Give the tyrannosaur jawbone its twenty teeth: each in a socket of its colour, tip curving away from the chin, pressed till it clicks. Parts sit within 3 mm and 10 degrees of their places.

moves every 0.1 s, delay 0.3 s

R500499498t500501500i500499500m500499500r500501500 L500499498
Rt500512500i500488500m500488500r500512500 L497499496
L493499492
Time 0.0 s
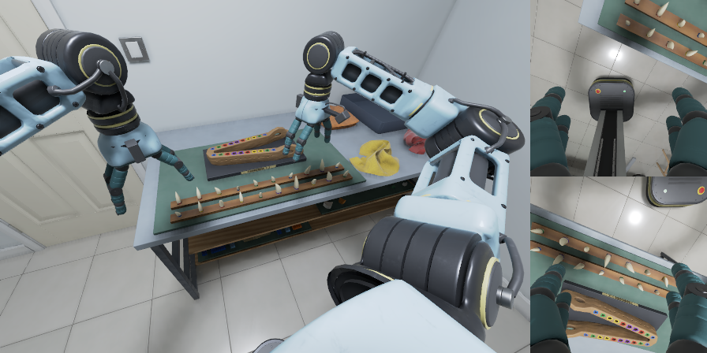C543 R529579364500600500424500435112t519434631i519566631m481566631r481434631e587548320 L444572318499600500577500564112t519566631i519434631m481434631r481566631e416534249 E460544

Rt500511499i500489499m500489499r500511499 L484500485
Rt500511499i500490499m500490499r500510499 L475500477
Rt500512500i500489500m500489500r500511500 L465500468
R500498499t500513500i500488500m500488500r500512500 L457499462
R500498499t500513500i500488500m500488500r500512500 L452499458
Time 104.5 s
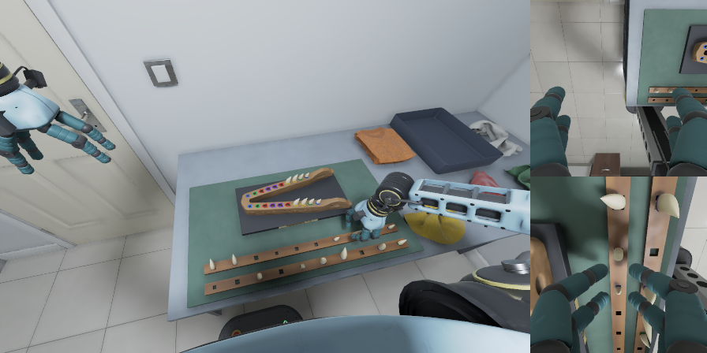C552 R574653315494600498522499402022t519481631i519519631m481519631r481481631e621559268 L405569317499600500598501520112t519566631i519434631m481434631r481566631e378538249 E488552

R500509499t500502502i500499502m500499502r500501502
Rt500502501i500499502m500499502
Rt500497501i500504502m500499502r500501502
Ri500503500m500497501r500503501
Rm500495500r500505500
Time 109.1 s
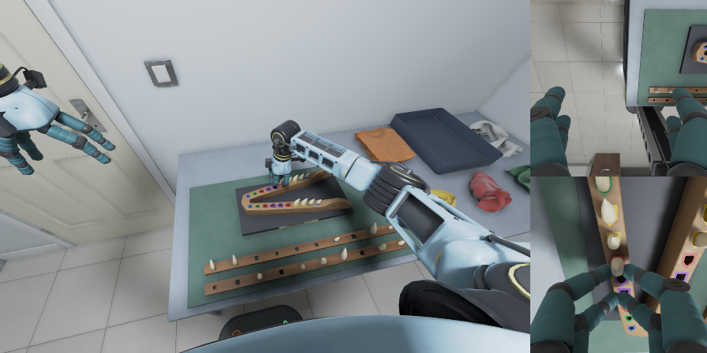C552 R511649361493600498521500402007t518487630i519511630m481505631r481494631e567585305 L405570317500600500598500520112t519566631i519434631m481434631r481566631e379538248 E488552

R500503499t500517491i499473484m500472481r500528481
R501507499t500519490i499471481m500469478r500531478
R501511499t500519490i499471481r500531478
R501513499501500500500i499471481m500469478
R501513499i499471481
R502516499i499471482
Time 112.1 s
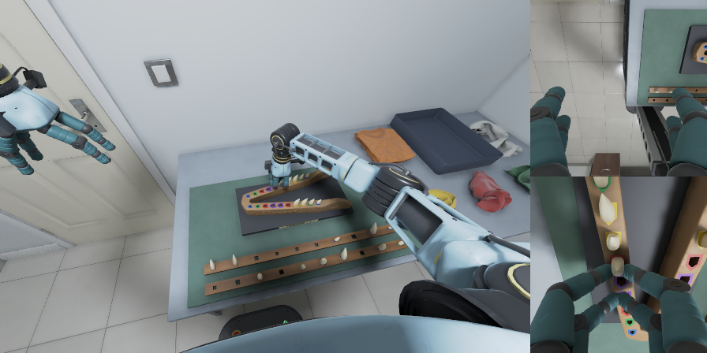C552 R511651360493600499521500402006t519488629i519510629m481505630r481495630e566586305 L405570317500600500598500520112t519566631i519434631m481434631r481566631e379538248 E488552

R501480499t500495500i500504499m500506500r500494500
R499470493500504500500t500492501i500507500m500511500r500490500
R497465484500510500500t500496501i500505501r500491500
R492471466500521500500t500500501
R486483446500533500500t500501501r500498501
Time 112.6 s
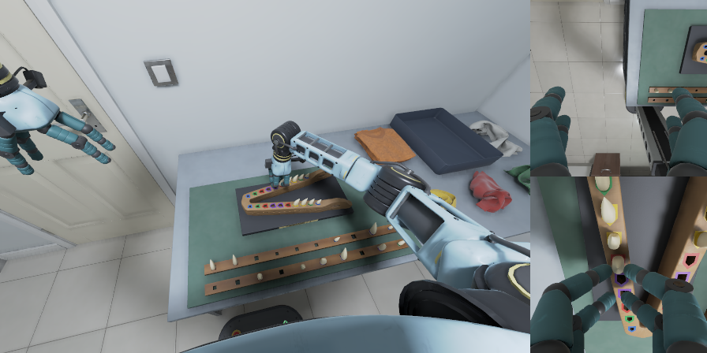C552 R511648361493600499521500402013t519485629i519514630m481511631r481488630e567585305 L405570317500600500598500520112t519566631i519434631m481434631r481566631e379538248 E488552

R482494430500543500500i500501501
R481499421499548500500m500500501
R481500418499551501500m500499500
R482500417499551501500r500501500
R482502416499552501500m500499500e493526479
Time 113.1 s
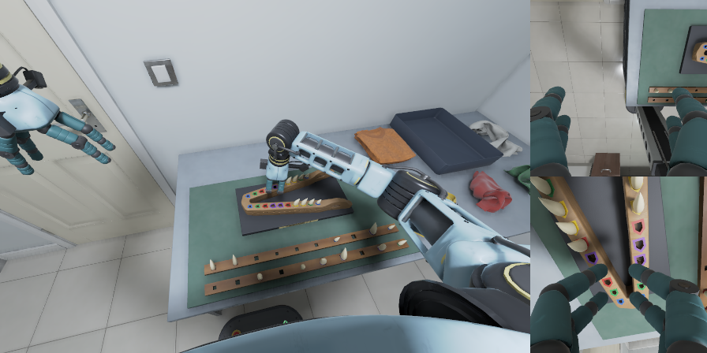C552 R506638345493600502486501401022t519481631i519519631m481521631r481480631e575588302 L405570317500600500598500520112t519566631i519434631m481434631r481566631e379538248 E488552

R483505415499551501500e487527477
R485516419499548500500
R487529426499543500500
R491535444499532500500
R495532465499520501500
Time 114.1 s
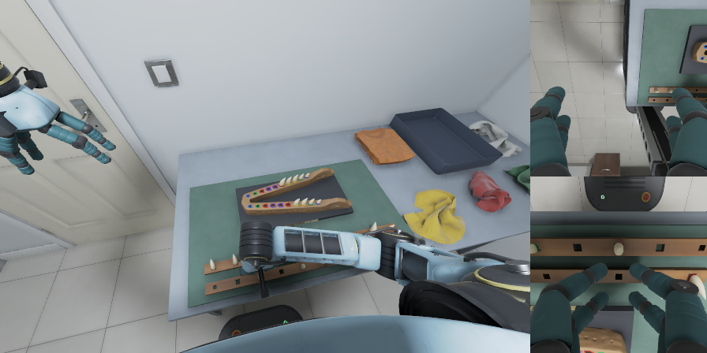C552 R495651288499600507402500478023t519481631i519520631m481520631r481480631e571609281 L405570317500600500598500520112t519566631i519434631m481434631r481566631e379538249 E488552

hold
R501508500
R501521500500498500500i500498500m500499500r500501500
R501530499t500502500i500495499m500496499r500504499
R501529499t500506498i500490497m500490497r500510497
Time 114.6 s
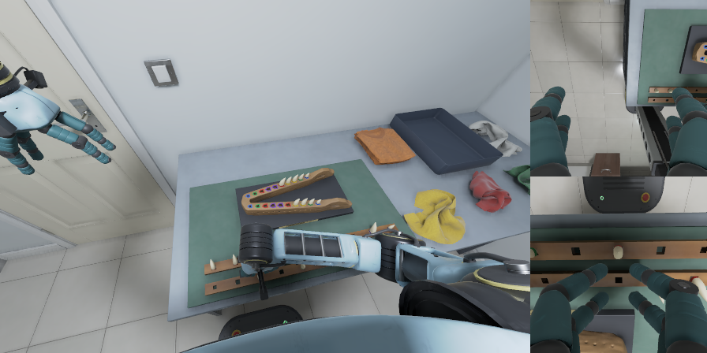C552 R495652287499600507402500479023t519481631i519520631m481520631r481480631e571609280 L405570317500600500598500520112t519566631i519434631m481434631r481566631e379538249 E488552

R501522499t500502500i500496499m500496499r500504499
R501515499t500500501i500500501m500501501r500499501
R501509499t500502501i500498501m500499501r500501501
Rt500504500m500498501r500502501
Rt500505500i500496500m500496500r500504500
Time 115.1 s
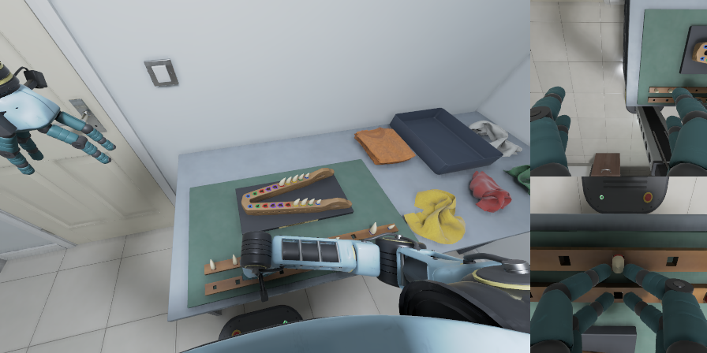C552 R495663287499600507403501477013t519484630i519513630m481513630r481487630e571610278 L405570317500600500598500520112t519566631i519434631m481434631r481566631e379538249 E488552

Rt500499500i500501500m500496500r500504500
Rt500499500m500496500r500504500
Rm500496501r500504501
Rm500496500r500504500
Rm500495500r500505500
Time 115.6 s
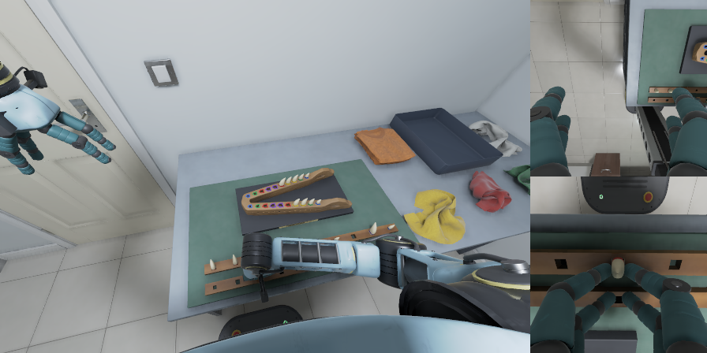C552 R495665287499600507403500477011t519486631i519513631m481511631r481489631e572610278 L405570317500600500598500520112t519566631i519434631m481434631r481566631e379538249 E488552

Rt500503499i500496499m500497499r500503499
Rt500507498i500490497m500491496r500509496
Rt500511496i500484493m500486492r500514492
Rt500511496i500484493m500485492r500515492
R501492499
R501481499
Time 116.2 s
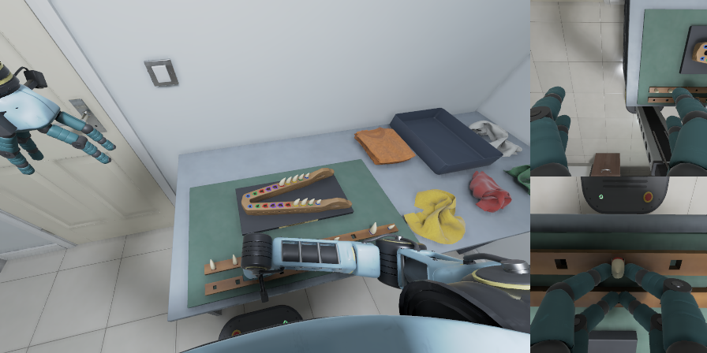C552 R495665287499600507403500477009t519487631i519512631m481506631r481494631e572610278 L405570317500600500598500520112t519566631i519434631m481434631r481566631e379538249 E488552

R503466506500495500500
R506453516500487500500
R512452533500473500500
R518459550500458500500
R524473562500447500500
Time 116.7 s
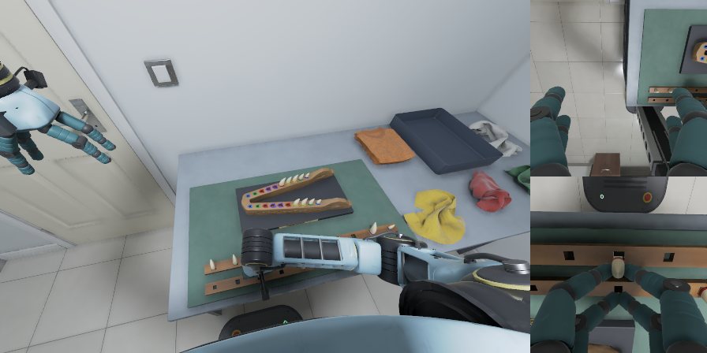C552 R495659288498600507403500476008t519488631i519512631m481505630r481494630e572610279 L405570317500600500598500520112t519566631i519434631m481434631r481566631e379538249 E488552

R527485567500442500500
R529494567500441500500
R530498567500440500500
R530500563500443500500
R529501558501447500500
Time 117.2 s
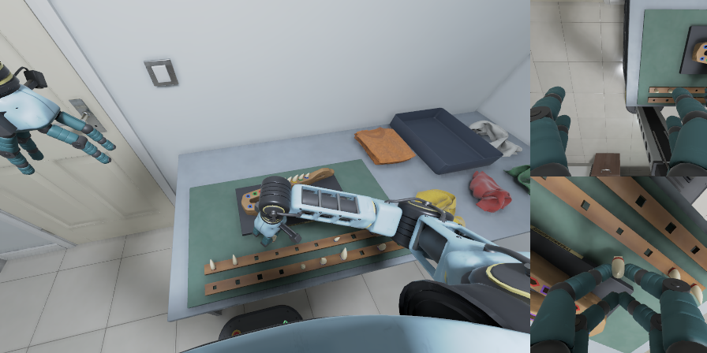C552 R503644312494600504441500419008t519488631i519512631m481505630r481495630e580597292 L405570317500600500598500520112t519566631i519434631m481434631r481566631e379538249 E488552

R523505544501459500500
R515508527501474500500
R507508512501487500500
hold
hold
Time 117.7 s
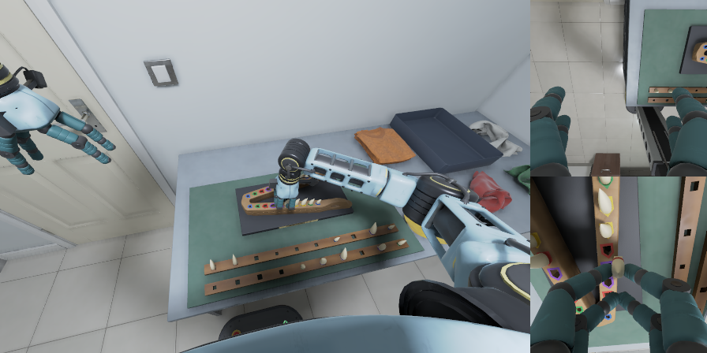C552 R515645336493600498514499401008t519488631i519512631m481505630r481494630e585585299 L405570317499600500598501520112t519566631i519434631m481434631r481566631e379538248 E488552

hold
R501501499
R501502499
R501504499
R501506499
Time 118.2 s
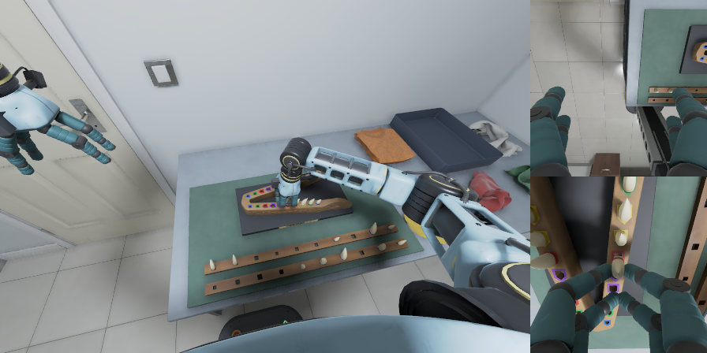C552 R516647338493600499521500402008t519488631i519512631m481505630r481494630e585585299 L405570317500600500598500520112t519566631i519434631m481434631r481566631e379538249 E488552

R501508499
R501507499
hold
hold
hold
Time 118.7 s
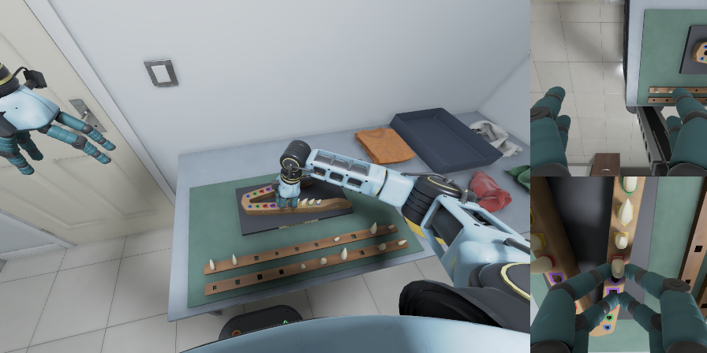C552 R516649338493600499521500402008t519488631i519512631m481505630r481494630e585586299 L405570317500600500598501520112t519566631i519434631m481434631r481566631e379538249 E488552

hold
R501503499t500515493i500476488m500478487r500522487
R501507499t500521489i500469481m500471480r500529480
R501510499i500468480m500470479r500530479
R501512499
R501514499
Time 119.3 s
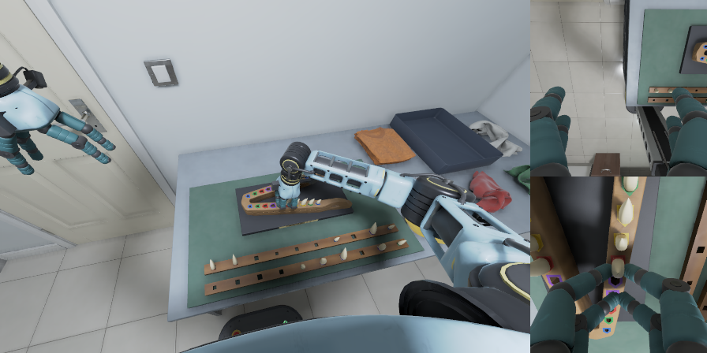C552 R516650338493600499521500402007t519488630i519511630m481505630r481495630e584586299 L405570317500600500598501520112t519566631i519434631m481434631r481566631e379538249 E488552

R501516499
R501516499
R501514499
R502506499
R502499499
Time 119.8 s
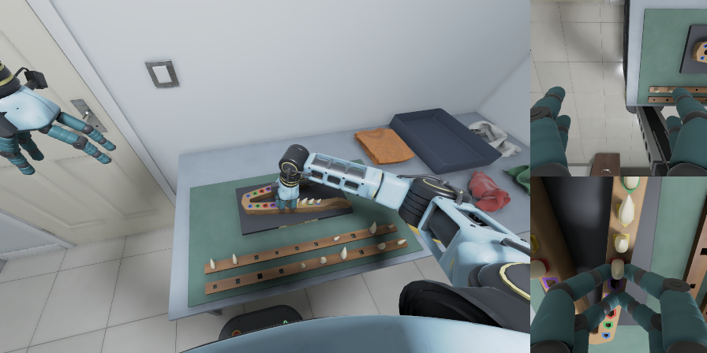C551 R516653340494600500521501402006t519488629i519511629m481505630r481495630e584587300 L405570317500600500598500520112t519566631i519434631m481434631r481566631e379539250 E488552

R502497499
R501497499
hold
hold
hold
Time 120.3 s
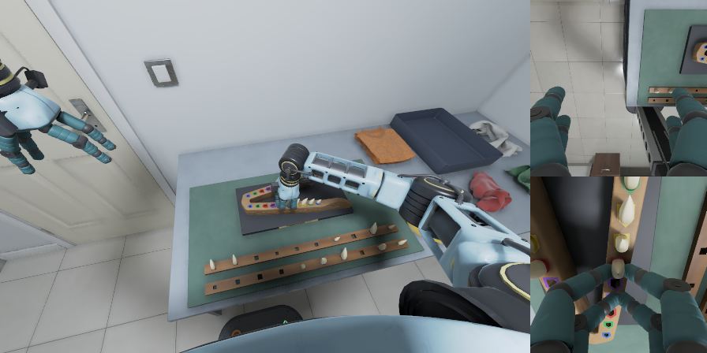C552 R516652338494600499521500402007t519488629i519511630m481505630r481495630e584587299 L405570317500600500598500520112t519566631i519434631m481434631r481566631e379538249 E488552

hold
Rt500516492i500475486m500477485r500523485
R501499499t500506498i500491496m500492496r500508496
Rt500499500i500501500m500501500r500499500
R501500499t500497500i500503500m500503500r500497500
R501500499
hold
R501498499t500495500i500505500m500508500r500492500
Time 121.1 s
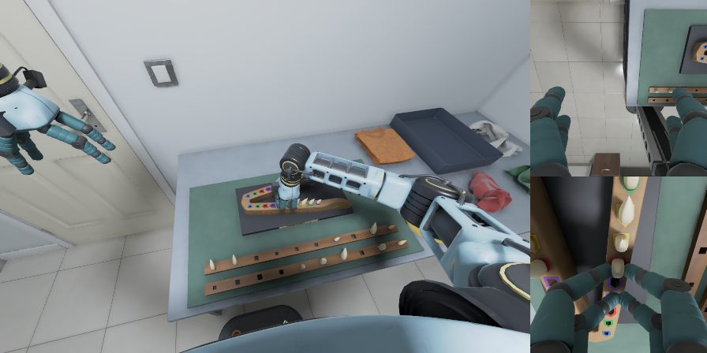C552 R516651338493600499521500402010t519486630i519513630m481507631r481493631e584587298 L405570317500600500598500520112t519566631i519434631m481434631r481566631e379538248 E488552

R501488498500499500500t500494500m500511500r500489500
R502476497500496500500t500496501i500505501m500510501r500490501
R504467492500489500500t500499501
R507466486500479500500
R513476478500466500500m500502500r500498500
R517488471500455500500
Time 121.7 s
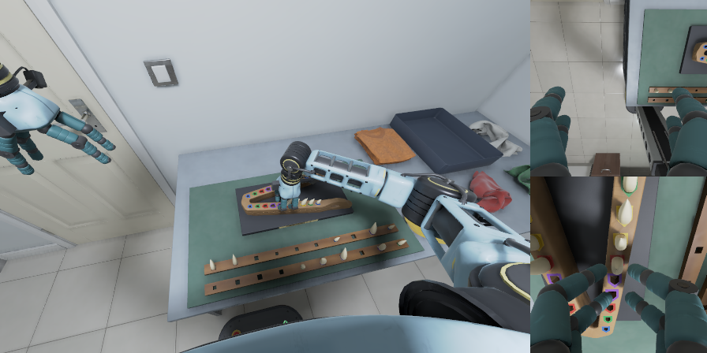C552 R516648338493600499522500403022t519480630i519518630m481517631r481483631e585585299 L405570317500600500598500520112t519566631i519434631m481434631r481566631e379538248 E488552

R522496465499446500500
R525499463499440499500
R527500463499437499500
R527500464499436499500
R528500466499437500500
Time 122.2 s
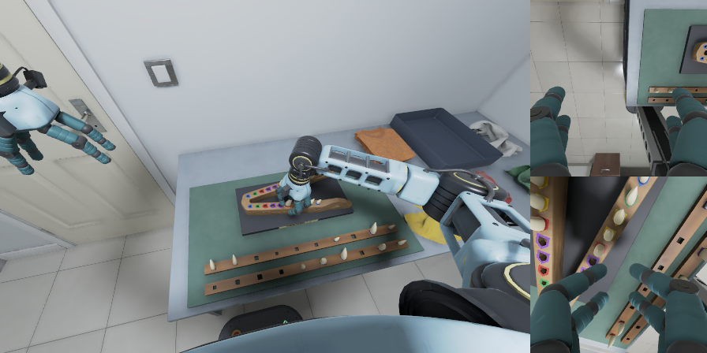C552 R521639329495600496568501426023t519480631i519519631m481520631r481480631e593580297 L405570317500600500598500520112t519566631i519434631m481434631r481566631e379538249 E488552

R528500467499437500500
R528500469499437500500
R528500471499436499500
R527500473499436499500
R525501475499437499500
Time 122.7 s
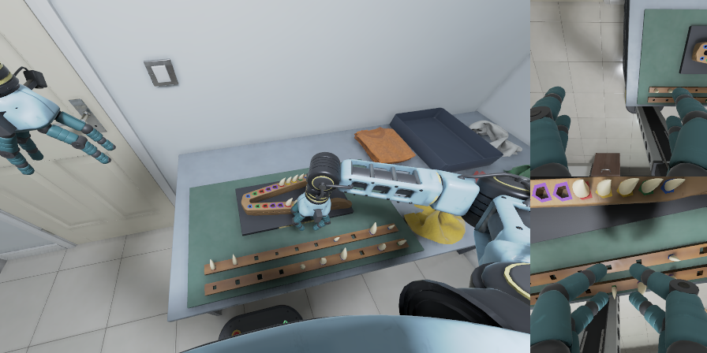C552 R533639313501600494599500512023t519480631i519519631m481520631r481480631e604574290 L405570317500600500598500520112t519566631i519434631m481434631r481566631e379538249 E488552

R523502476499438500500
R521507477499439500500
R519519479500445500500
R515530483500453500500
R510533487500466500500
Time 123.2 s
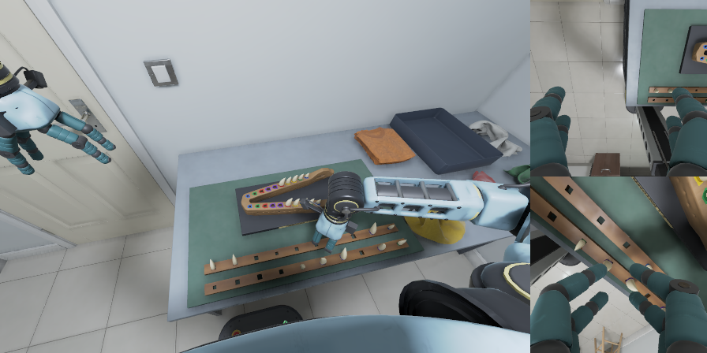C552 R545639302506600497547500588023t519480631i519520631m481520631r481480631e613568282 L405570317500600500598500520112t519566631i519434631m481434631r481566631e378538249 E488552

R506528491500477499500
R503517495500488500500
R502508497500495500500
R501502499
hold
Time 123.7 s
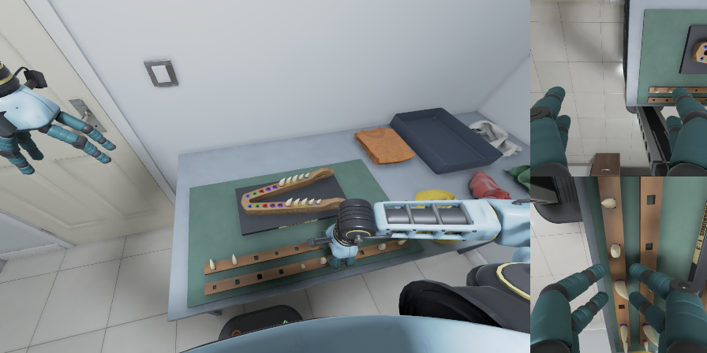C552 R550649296507600501486500599023t519480631i519520631m481520631r481480631e616567277 L405570317499600500598501520112t519566631i519434631m481434631r481566631e378538249 E488552

hold
R500499499500500500500
hold
R500506499
R499519499500501500500
R499528499t500502499i500496499m500497499r500503499
R500529500500501500500t500506498i500491497m500491497r500509497e492512507
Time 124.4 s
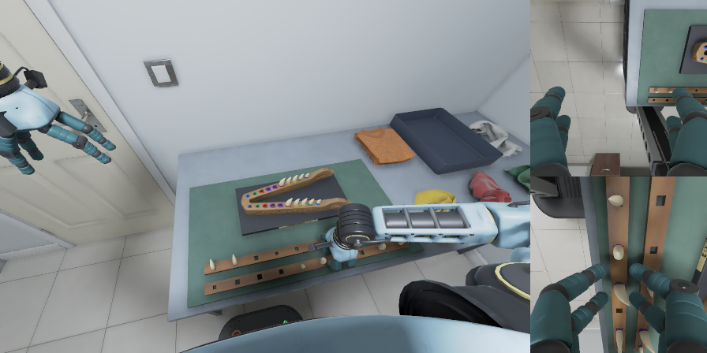C552 R551652295507600502479500598023t519480631i519520631m481520631r481480631e616568277 L405570317499600500598501520112t519566631i519434631m481434631r481566631e378538249 E488552

R500523499t500502499i500497499m500497499r500503499e493508507
R500515499t500504499i500493498m500493498r500507498e495505505
R500509499t500501502i500499502m500499502r500501502
hold
Rt500496501i500504502m500499502r500501502
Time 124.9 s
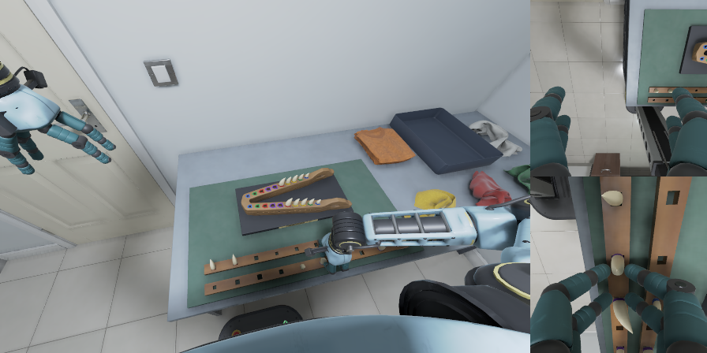C552 R551663295507600501480500598015t519484630i519514630m481515629r481485629e613572279 L405570317499600500598501520112t519566631i519434631m481434631r481566631e378538249 E488552

Rm500496501r500504501
Ri500503500m500495500r500505500
Rt500499500m500495500r500506500
Rm500494500r500506500
Rm500495500r500505500
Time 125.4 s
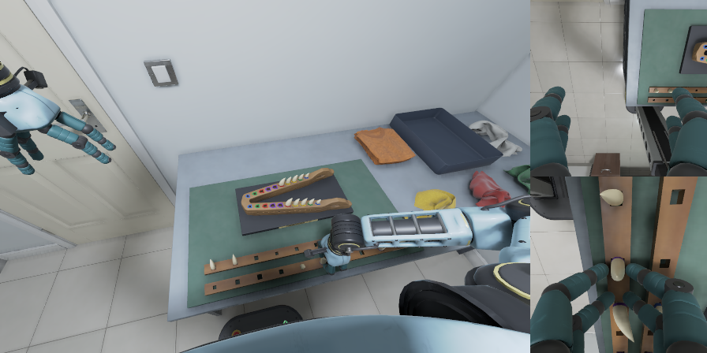C552 R551665295507600501480500598019t519481631i519516632m481512631r481488631e612573280 L405570317499600500598501520112t519566631i519434631m481434631r481566631e378538249 E488552

Rt500505499i500492498m500494498r500505498
Rt500505500i500494500m500497499r500503499
Rt500505500
Rt499500500i500499500m500497499
Rt500503498i500493497m500491496r500509496
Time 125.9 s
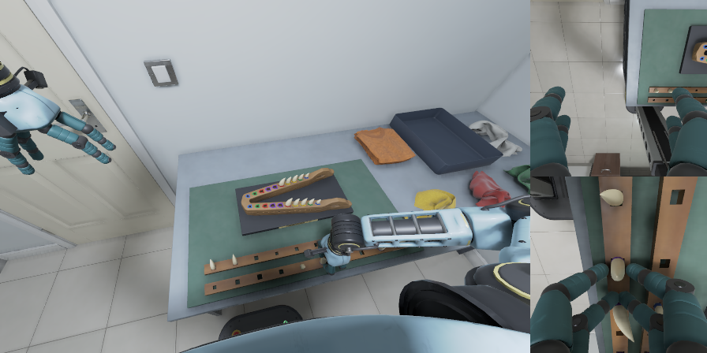C552 R551665295507600501480500598015t519483631i519514631m481507632r481493632e612573280 L405570317499600500598501520112t519566631i519434631m481434631r481566631e378538249 E488552

Rt500507496i500487493m500485492r500515492
Rt500510496i500485493m500483491r500518491
Rr500517491
R500494499
R500485499
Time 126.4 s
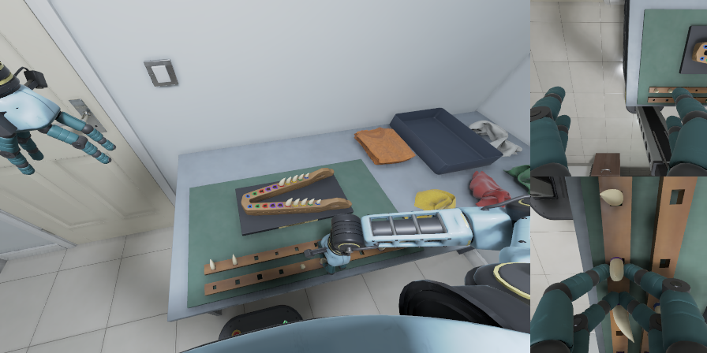C552 R551665295507600501480500598010t519485630i519511630m481505631r481494631e612573280 L405570317499600500598501520112t519566631i519434631m481434631r481566631e378538249 E488552

R499470501500503500500
R498454503500507500500
R494443508500516500500
R489438514500526500500
R483445522500539500500
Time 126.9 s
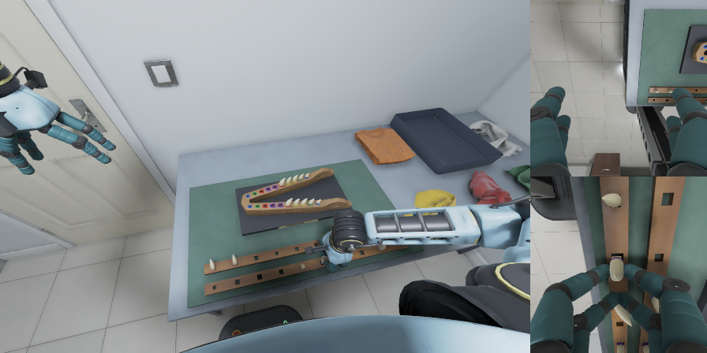C552 R550658296507600501482500598010t518485630i519511630m481505631r481495631e613571279 L405570317499600500598501520112t519566631i519434631m481434631r481566631e378538249 E488552

R478459528500550500500
R474475533500558500500
R470488536500562500500
R468495537500563500500
R467499538500563500500e468516528
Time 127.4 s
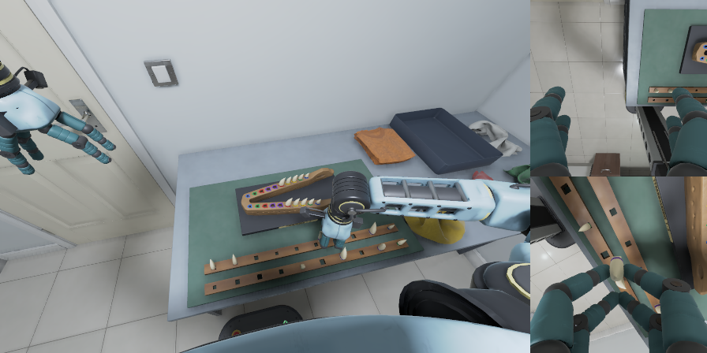C552 R544636304506600498532500595010t518485630i519511630m481505631r481495631e613566282 L405570317499600500598501520112t519566631i519434631m481434631r481566631e378538249 E488552

R466499539501563500500e466514527
R465500541501563500500
R464500543501563500500
R464500545501563500500
R465499547501563500500
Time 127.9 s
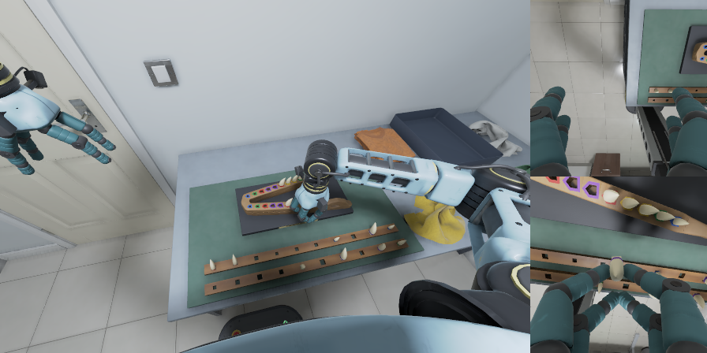C552 R530634321502600493596500529010t518485630i519511630m481505631r481495631e601573294 L405570317499600500598501520112t519566631i519434631m481434631r481566631e379538249 E488552

R466500549502563500500
R468501549502562500500
R471503547502559500500
R476511542502551500500
R481524534502541500500
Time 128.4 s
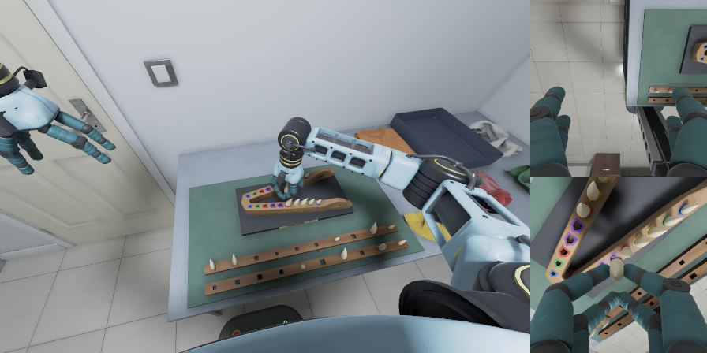C552 R516634339497600493584499446010t518485630i519511630m481505631r481495631e584578304 L405570317499600500598501520112t519566631i519434631m481434631r481566631e379538248 E488552

R488531524502528500500
R494531513502517500500
R498523506
hold
hold
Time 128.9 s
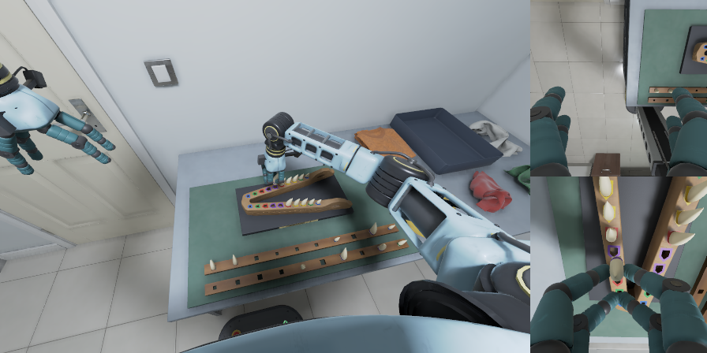C552 R505640356493600497528499404010t518485630i519511630m481505631r481495631e567581308 L405570317499600500598501520112t519566631i519434631m481434631r481566631e379538248 E488552

Ri499486493
R502500499i499486493
Ri499486493
R502500499500502500500i499486494
R503500499500506500500i499486494
R503501499500508500500i498486494
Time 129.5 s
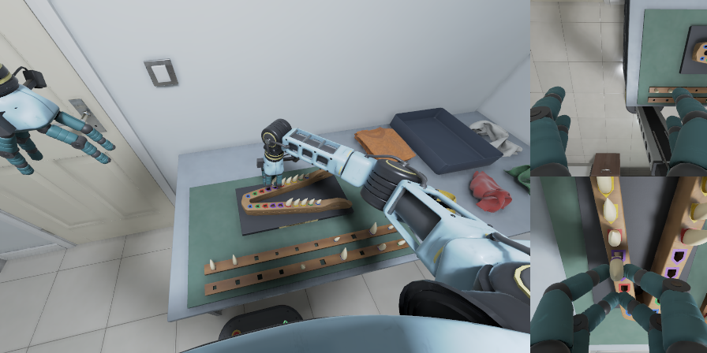C552 R505646358493600499521500402010t518485630i519511630m481505631r481495631e564583307 L405570317500600500598500520112t519566631i519434631m481434631r481566631e379538248 E488552

R503502499i498486493
R501504499i498486493
R501507499i498486493
R501507498i498486494
Ri498486494
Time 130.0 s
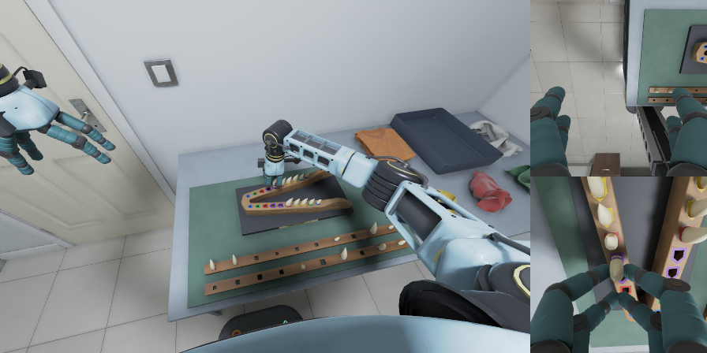C552 R505647358493600499514500401010t518485630i519511630m481505631r481495631e565583307 L405570317500600500598500520112t519566631i519434631m481434631r481566631e379538248 E488552

Ri498486494
R501500499t501508497i498486493
Ri498486493
Ri498486493
R501501499t500514494i498478488m500475485r500524485
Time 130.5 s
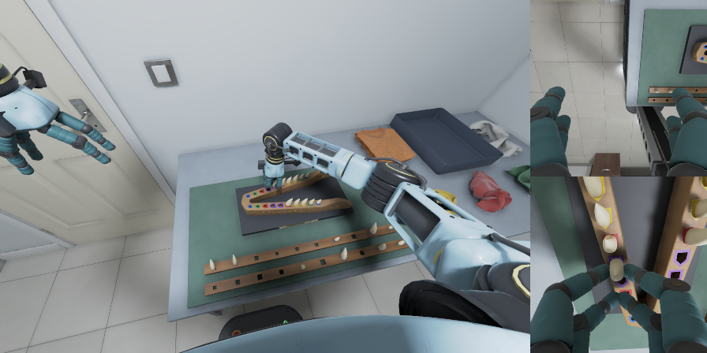C552 R505649358493600499514500401010t518485630i519511630m481505631r481495631e565584306 L405570317500600500598500520112t519566631i519434631m481434631r481566631e379538248 E488552

R501505499t500520491i498471482m500468478r500532478
R501509499t500520490i498470481m500468477r500532477
R501512499i498470481
R501512499i498470481
R502515499t500519491i499470481
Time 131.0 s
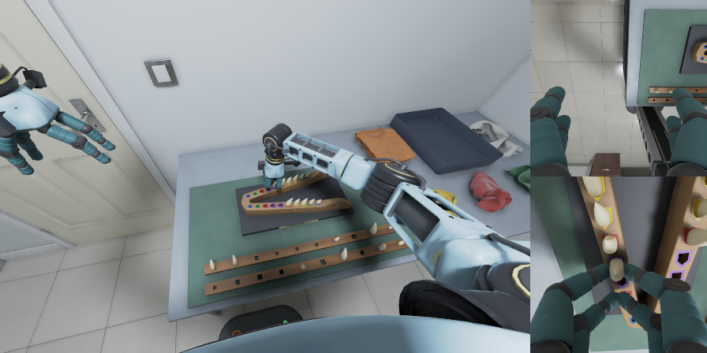C552 R505650358493600499514500401009t519486630i519511630m481505631r481495631e565584306 L405570317500600500598500520112t519566631i519434631m481434631r481566631e379538248 E488552

R502516499
hold
R502510499i500472483
R502501499
R502497499
